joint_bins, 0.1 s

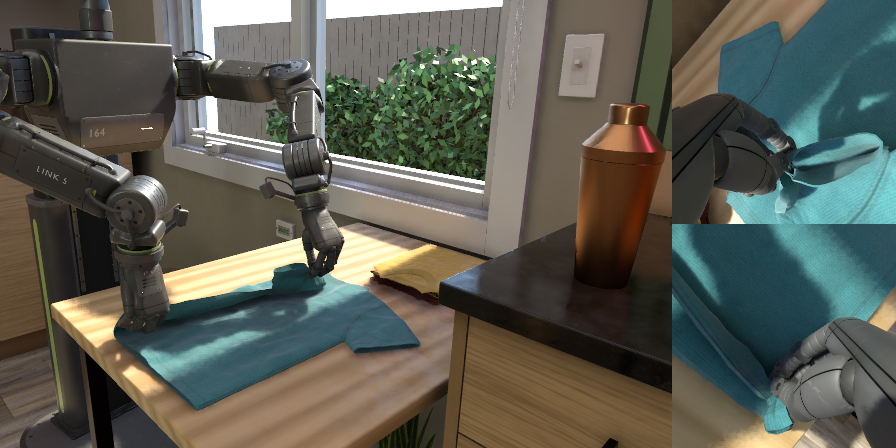R joints 88 41 -115 83 97 -67 48, 487 -218 39, -68 10 -72, 71 -10 -69, 0, tips 15 45 100, 19 51 106, 4 46 105, -10 41 102, -23 43 92. L joints 91 14 -118 67 88 -53 49, 601 57 62, -33 5 -94, -93 14 34, 0, tips 11 -50 97, 20 -47 105, 2 -45 104, -10 -41 102, -24 -42 92. Torso joints 698. Base. Camera 1187 -638 421, -58 76 -28, 79 61 2

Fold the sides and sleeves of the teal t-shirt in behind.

128 128 128 129 127 129 129 0 128 128 128 128 128 128 128 128 128 128 128 128 128 128 128 128 128 128 127 128 128 128 0 128 128 128 128 128 128 128 128 128 128 128 128 128 128 128 128 128 128 128
